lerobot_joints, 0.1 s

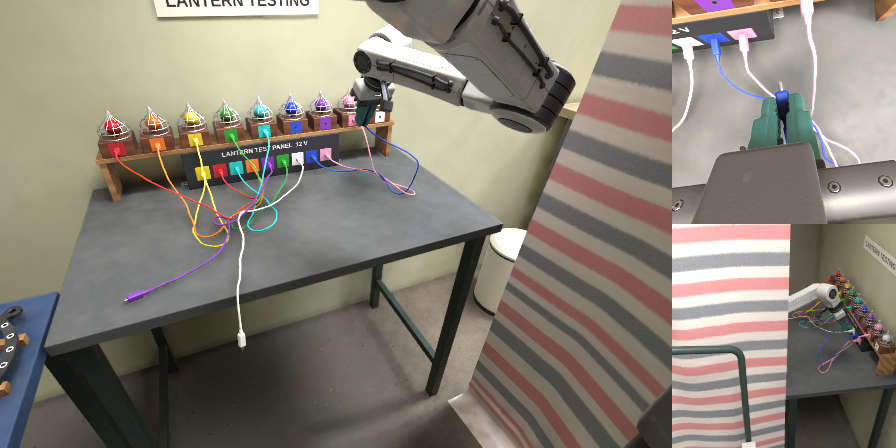R joints 88 60 -97 116 47 -71 26, 819 -251 1006, 49 1 -87, 5 -100 2, 11. Torso joints 553. Base. Camera -33 187 1309, 76 -33 -56, -39 -92 1
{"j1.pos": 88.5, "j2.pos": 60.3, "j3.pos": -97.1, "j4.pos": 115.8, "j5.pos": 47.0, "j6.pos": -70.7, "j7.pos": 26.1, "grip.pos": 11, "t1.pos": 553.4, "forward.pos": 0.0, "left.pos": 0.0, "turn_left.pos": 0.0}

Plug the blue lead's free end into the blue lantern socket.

{"j1.pos": 83.2, "j2.pos": 57.5, "j3.pos": -97.3, "j4.pos": 118.1, "j5.pos": 41.7, "j6.pos": -74.8, "j7.pos": 33.8, "grip.pos": 0, "t1.pos": 553.3, "forward.pos": 0.0, "left.pos": 0.0, "turn_left.pos": 0.0}
